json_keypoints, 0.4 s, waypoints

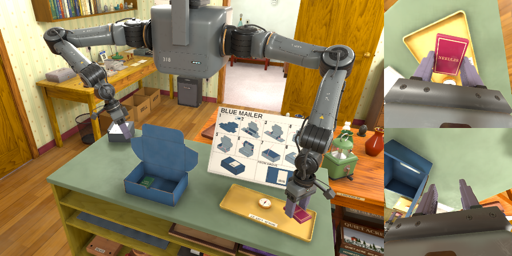R 261 -198 167, -8 34 -93, -72 -67 -18, 46. L 359 535 68, 1 0 -100, 76 -65 0, 54. Base. Camera 1139 438 763, -82 -31 -47, -35 94 1
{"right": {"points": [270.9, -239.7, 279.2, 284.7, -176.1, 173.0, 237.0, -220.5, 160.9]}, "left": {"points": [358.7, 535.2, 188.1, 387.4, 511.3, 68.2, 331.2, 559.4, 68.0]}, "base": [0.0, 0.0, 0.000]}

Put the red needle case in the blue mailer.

{"right": {"points": [271.0, -240.0, 279.3, 284.8, -176.5, 173.1, 237.0, -220.9, 161.0]}, "left": {"points": [366.1, 393.6, 213.9, 383.2, 364.2, 93.9, 349.9, 423.5, 93.9]}}
